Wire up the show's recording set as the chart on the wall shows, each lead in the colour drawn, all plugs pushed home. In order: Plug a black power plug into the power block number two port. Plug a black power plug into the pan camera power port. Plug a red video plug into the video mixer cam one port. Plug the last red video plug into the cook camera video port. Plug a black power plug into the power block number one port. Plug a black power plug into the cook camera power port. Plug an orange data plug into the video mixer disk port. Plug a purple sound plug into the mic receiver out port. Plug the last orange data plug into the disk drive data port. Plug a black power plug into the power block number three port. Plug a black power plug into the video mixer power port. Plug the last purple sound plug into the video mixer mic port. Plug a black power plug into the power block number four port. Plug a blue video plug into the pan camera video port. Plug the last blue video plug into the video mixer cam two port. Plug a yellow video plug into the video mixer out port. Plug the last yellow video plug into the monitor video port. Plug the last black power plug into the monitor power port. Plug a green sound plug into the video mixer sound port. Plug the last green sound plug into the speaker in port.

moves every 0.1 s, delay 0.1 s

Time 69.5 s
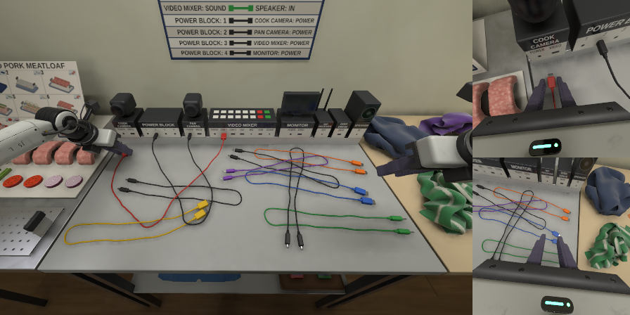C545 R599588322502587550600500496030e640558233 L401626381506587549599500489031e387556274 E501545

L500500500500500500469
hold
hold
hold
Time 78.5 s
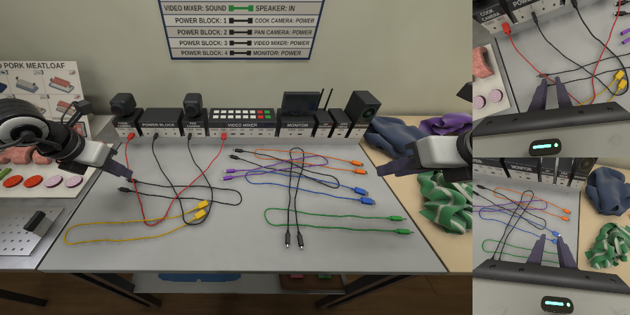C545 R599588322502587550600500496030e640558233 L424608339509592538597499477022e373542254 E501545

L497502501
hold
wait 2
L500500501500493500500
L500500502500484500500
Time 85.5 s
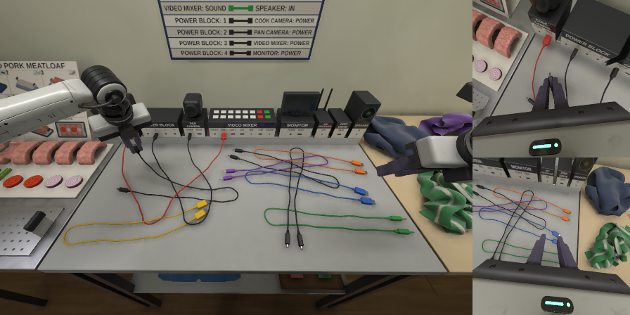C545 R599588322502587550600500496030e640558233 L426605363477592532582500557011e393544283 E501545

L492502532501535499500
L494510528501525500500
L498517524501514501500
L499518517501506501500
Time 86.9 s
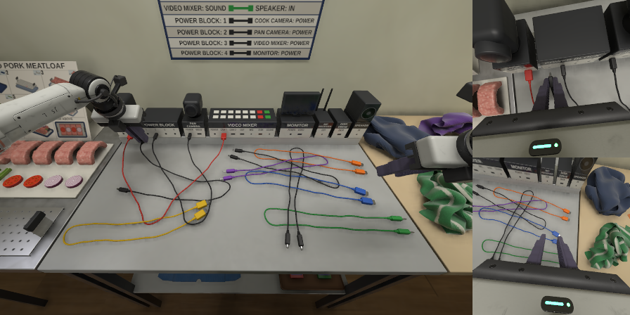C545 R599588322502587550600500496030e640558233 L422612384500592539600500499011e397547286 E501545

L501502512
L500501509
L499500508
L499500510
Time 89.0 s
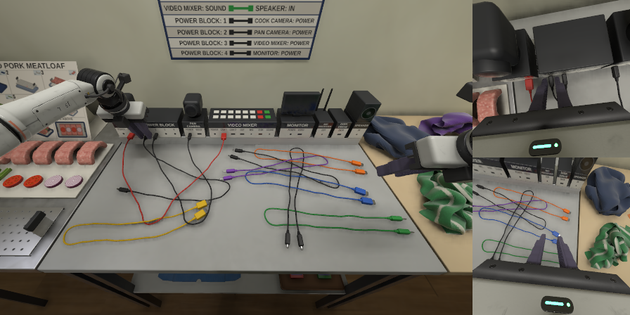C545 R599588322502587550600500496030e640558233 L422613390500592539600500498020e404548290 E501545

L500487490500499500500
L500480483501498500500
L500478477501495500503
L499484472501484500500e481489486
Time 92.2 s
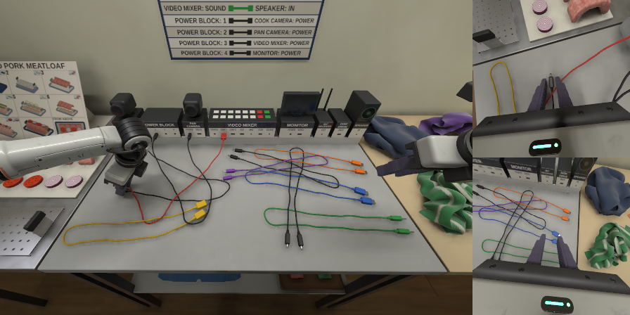C545 R599588322502587550600500496030e639558234 L416625338450587507514500599023e395550284 E501545

hold
hold
hold
hold
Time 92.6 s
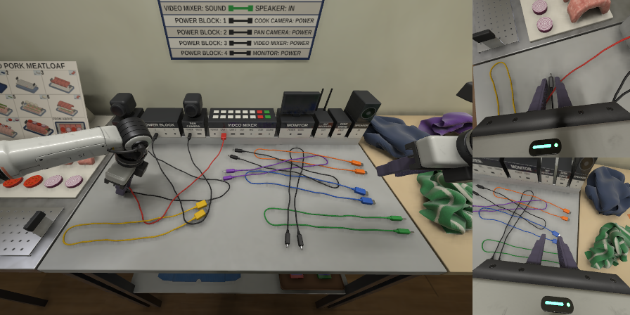C545 R599588322502587550600500496030e639558233 L416625338450586507514500599011e395550284 E501545

hold
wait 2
L502495498
L504486498
L505473501500502500500
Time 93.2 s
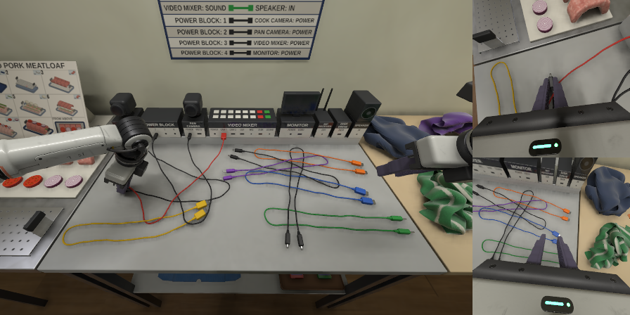C545 R599588322502587550600500496030e640558233 L417624338450587507515500599011e395550284 E501545

L504467505500506500500
L497469515500516500500
L489474525500526500500
L484479532500533499500e481485482
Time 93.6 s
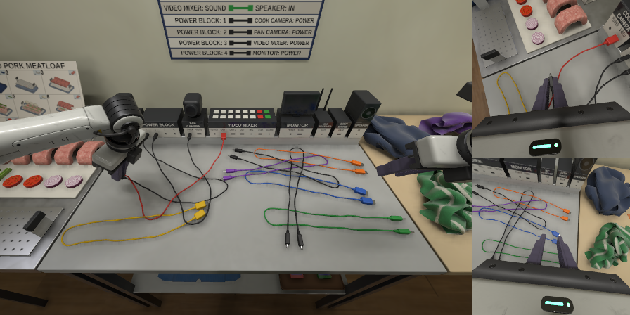C545 R599588322502587550600500496030e639558233 L417611342453587515532501595011e393545283 E501545

L482482535501536499500e479486479
L481487537501537500500
L480492538501538500500
L480495539501538500500
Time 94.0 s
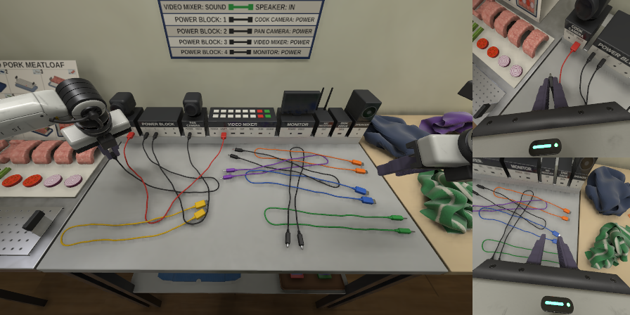C545 R599587322502587550600500496030e640558234 L409603358468587537576501565011e385539275 E501545

L480498537501537500500
L481501536501536499500
L483503535501532499500
L488510529501522500500
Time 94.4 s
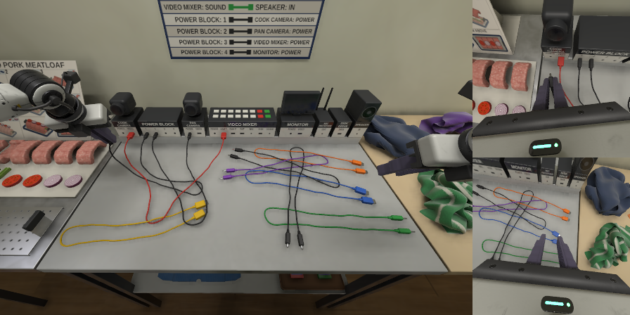C545 R599587322502587550600500496030e640558234 L400603374493587548599500516011e381540270 E501545

L495517523501512500500
L499518516501505500500
L500514511
L500507505
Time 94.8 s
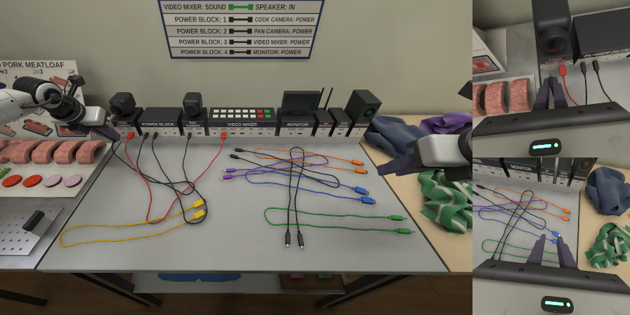C545 R599587322502587550600500496030e640558234 L398609383501587550600499499011e386543275 E501545

L500502501
hold
hold
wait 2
L500502506
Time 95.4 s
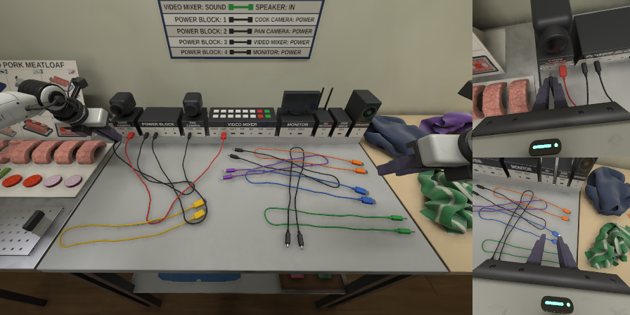C545 R599587322502587550600500496030e640558234 L398610384501587550600499499011e387544276 E501545

L500503512500500501500
L501503513
L500501510
L500499508
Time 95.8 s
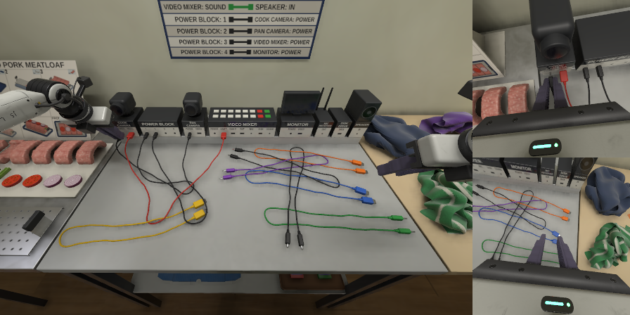C545 R599587322502587550600500496030e639558234 L399612388500587549600500499011e390545280 E501545

L499499509
L499499511
L499499512502500500500
L499500512
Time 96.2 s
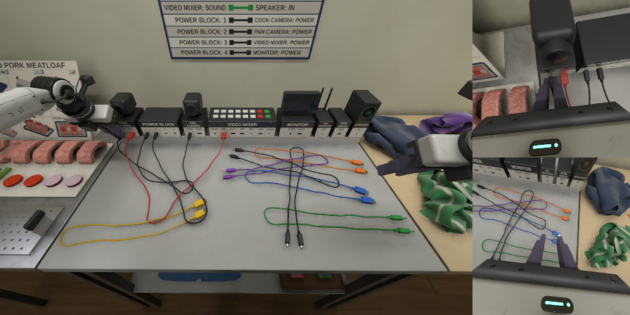C545 R599587322502587550600500496030e639558234 L399612390501588548600500499011e393545283 E501545

L499500508
L499500503
L499500498e491496492
hold
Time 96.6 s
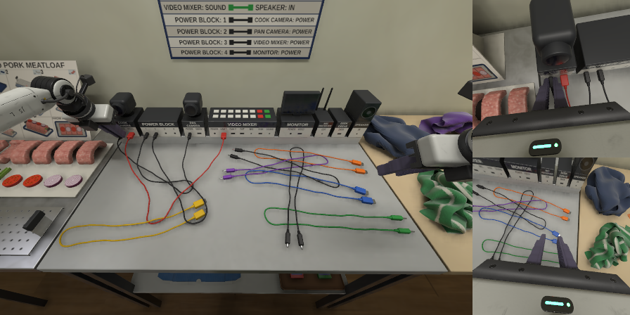C545 R599587322502587550600500496030e640558234 L399612390501587549600500499011e394545283 E501545

L500499498
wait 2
L500499498500500500510
L500499498500500500509
hold
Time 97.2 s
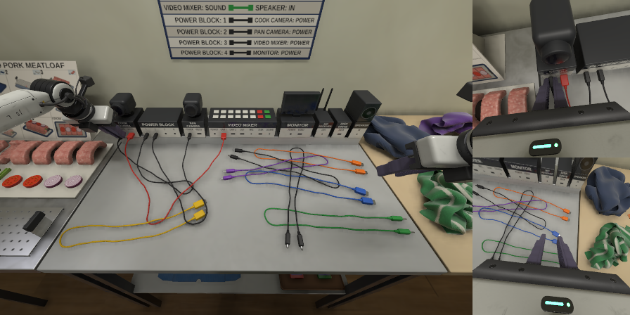C545 R599588322502587550600500496030e640558233 L399612390501586550600500499011e392545282 E501545

hold
L500499499
L500495495
L500488490
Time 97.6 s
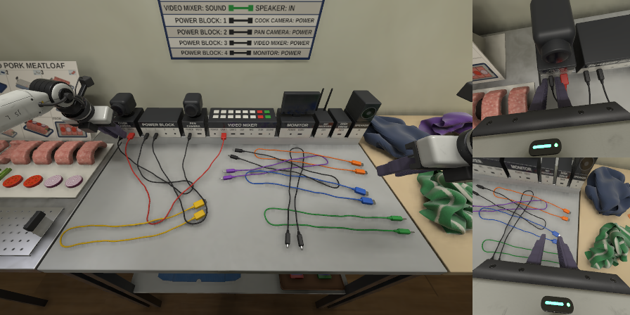C545 R599588322502587550600500496030e640558233 L399612390501586550600500499020e392545281 E501545

L500480482
L503475475
L509477464
L515481455499501500500
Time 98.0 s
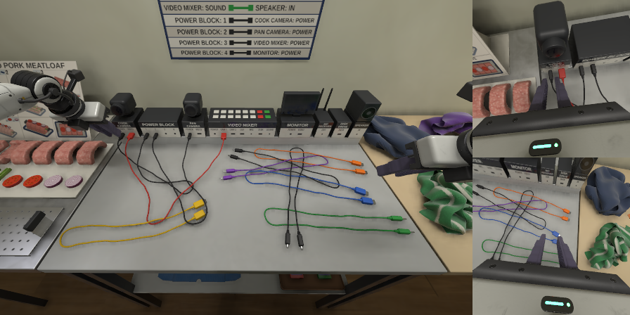C545 R599588322502587550600500496030e640558233 L399604382500586551600500499020e385541274 E501545

L519484448
L521486445
L522487444499501499500
L522488444
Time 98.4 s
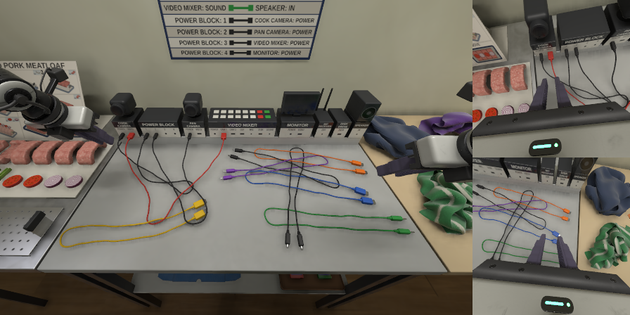C545 R599588322502587550600500496030e640558233 L406596361500586551600501498020e375538258 E501545

L523488444
L522488446499501500500
L517490457
L512494471
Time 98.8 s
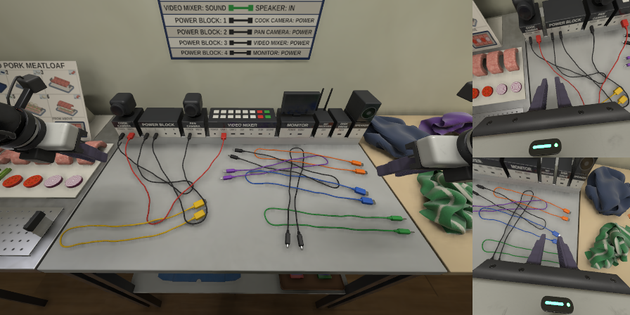C545 R599588322502587550600500496030e640558233 L416590336501586551600500497020e369538242 E501545

L506497485
hold
hold
hold
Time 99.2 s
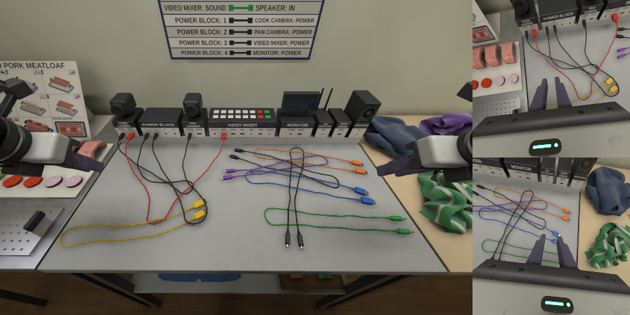C545 R599588322502587550600500496030e640558233 L419589328501586550600500497020e368538238 E501545

hold
B500500507
B500500521
R499500500 B500500536
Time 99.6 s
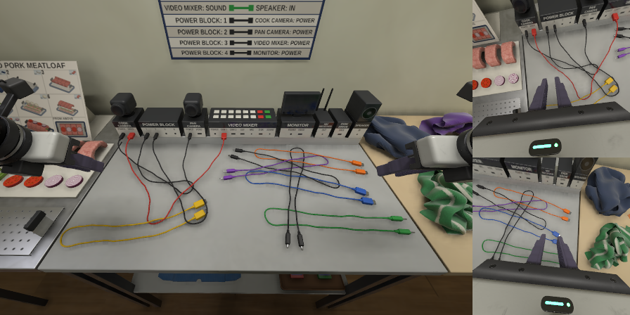C545 R599588322502587550600500496030e639558233 L419589328501587550600500497020e368538238 E501545

L499501499 B500500548
R499500501 B500500558
L499500499 B500500566
R499500500 B500500571
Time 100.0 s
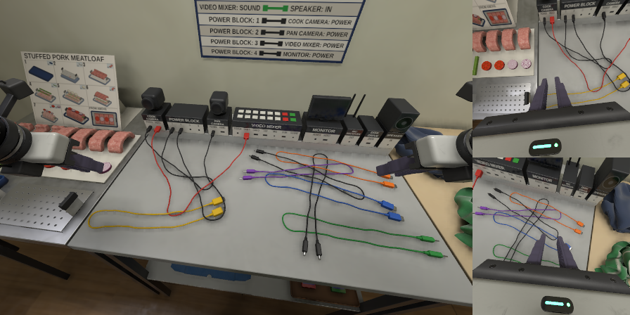C545 R598588322502587550600500496030e639559234 L418589328501587550600500497020e368538238 E501545

B500500572
B500500570
B500500565
B500500558
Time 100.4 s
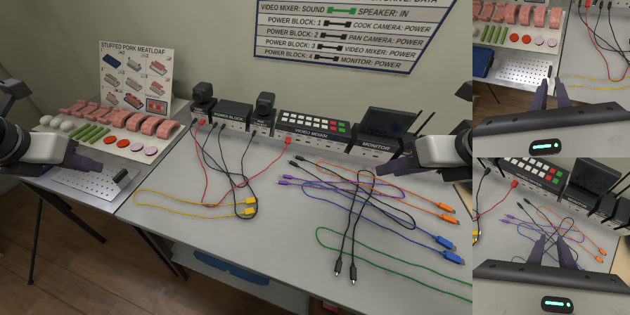C545 R598588322502587550600500496030e639559234 L418589328502587550600500497020e368538237 E501545

B500500548
B500500535
R501500500 L501500501 B500500520
hold
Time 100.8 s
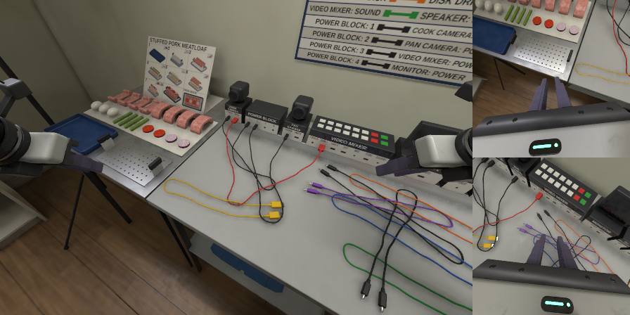C545 R598588322502587550600500496030e639559234 L418589328502586550600500497020e368538237 E501545

R502500499 L502500501
R501500499
L500500500
hold
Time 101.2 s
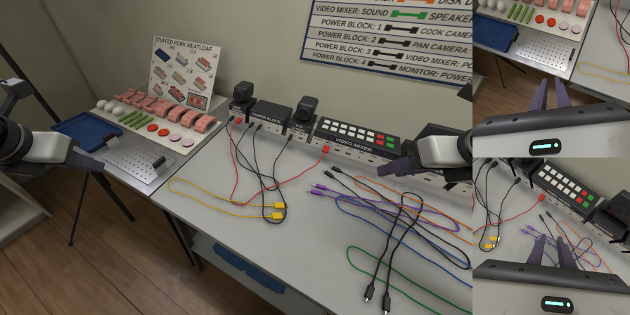C545 R599588322502587550600500496030e640558233 L419589328502587550600500497020e368538238 E501545

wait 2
E496500
E477500
E448500
E424500
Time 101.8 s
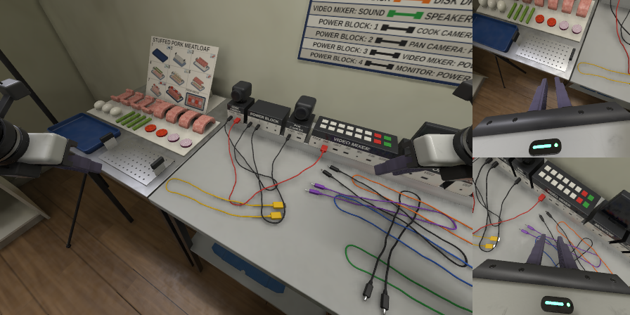C545 R596588324501587550600500499030e639558237 L416589326500587550600500499020e368538235 E500545

E418500
E436500
hold
hold
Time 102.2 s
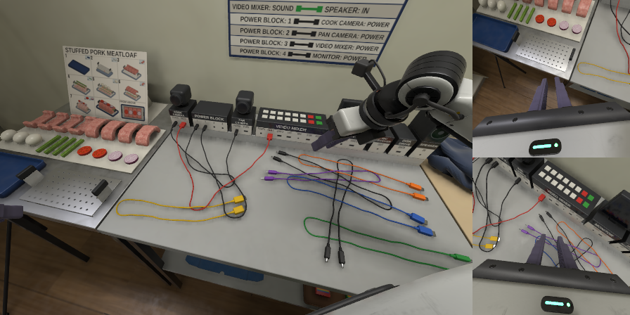C545 R562588348485587548595500530030e630558278 L390589293485587548595500531020e373538191 E482545

hold
hold
hold
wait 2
R508502501500507500500
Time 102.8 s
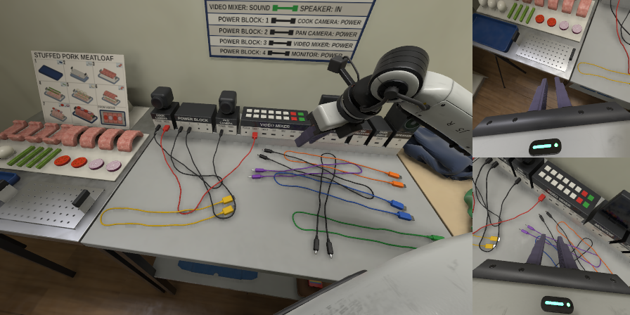C545 R555588351483587547594500535030e627558285 L387589287482587547593500536020e375538184 E478545

R518503503499516500500
R530505505498527500500
R539507506498535499497
R542508505498538499500
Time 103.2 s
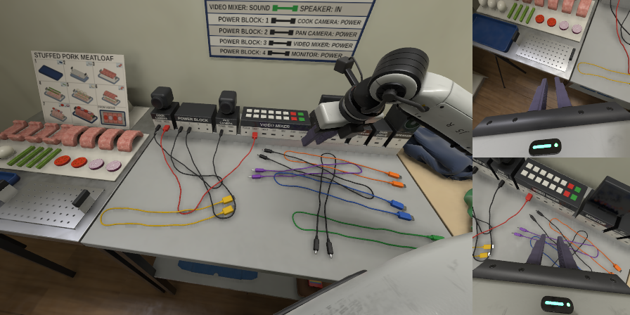C545 R563589352494587548599500512030e628558285 L387589287482587547593500536020e375538184 E478545

R543508504498539500500e499494504
R543508504498539500500e502487504
R543507503499538500500e500488505
R541508502499538501500e497493506
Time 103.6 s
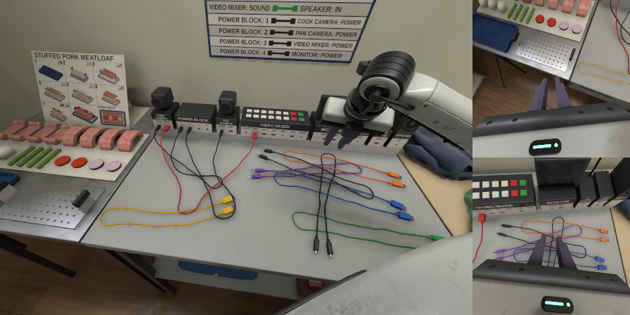C545 R581593354520589541590500455027e627556286 L387589287482587547593500536020e375538184 E478545

R541508502499539501500e497496506
R540507502499539501500e496496507
R539507502499539502500e496496507
R538507502499538502500e496498506
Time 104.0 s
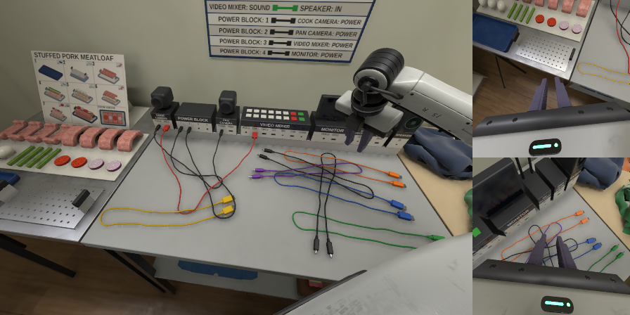C545 R599596354538590522549500413027e626553289 L387589287482587547593500536020e375538184 E478545

R538508501500538501500e495496508
R537508501500538501500e495497507
R536508502501537501500e494499508
R534512501501533501500e494502507
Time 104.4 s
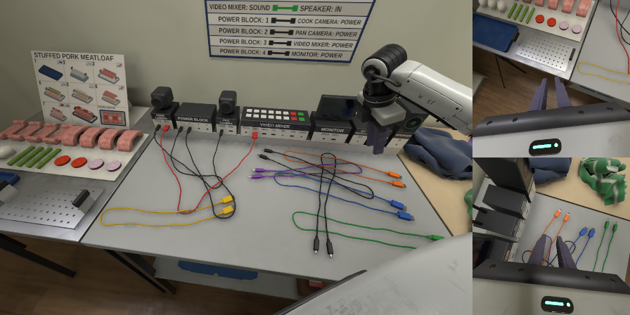C545 R614599355541591500500500400027e624551292 L387589287482587547593500536020e375538184 E478545

R531517501501527501500e495503506
R527526501501515500500
R523532501501505500500
R518529500
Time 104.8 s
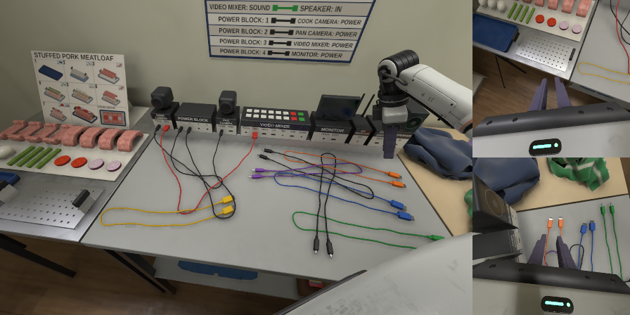C545 R630607355534592482454500411027e622553294 L387589287482587547593500536020e375538184 E478545

R512521501
R506511501
hold
hold
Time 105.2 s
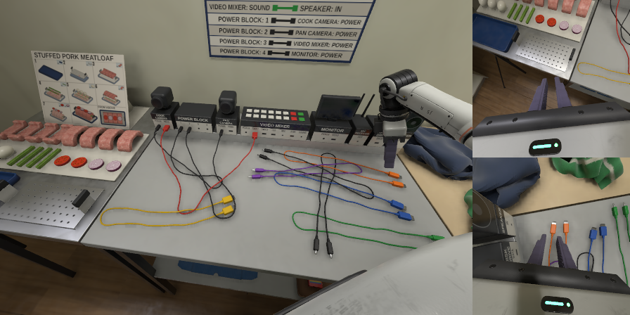C545 R635617355534592482453500412027e623554293 L387589287482587547593500536020e375538184 E478545

hold
hold
R503502497500501500500
R508506494
